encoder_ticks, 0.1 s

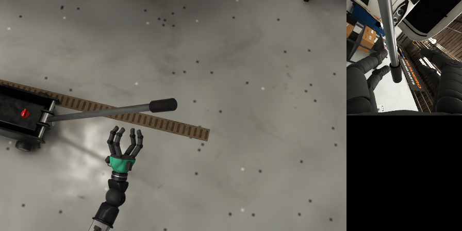R joints -79 63 66 -32 26 -10, 157 825 614, -5 93 38, -69 -31 66, 59, tips 18 -38 147, 18 37 147, -18 37 147, -18 -38 147. Torso joints 191. Camera 335 353 2126, -2 36 -93, 97 22 7
1153,63,66,1689,2346,1930,59,18,-38,147,18,37,147,-18,37,147,-18,-38,147,191

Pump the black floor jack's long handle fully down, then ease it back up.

1152,64,67,1704,2356,1916,60,18,-38,147,18,38,147,-18,38,147,-18,-38,147,163
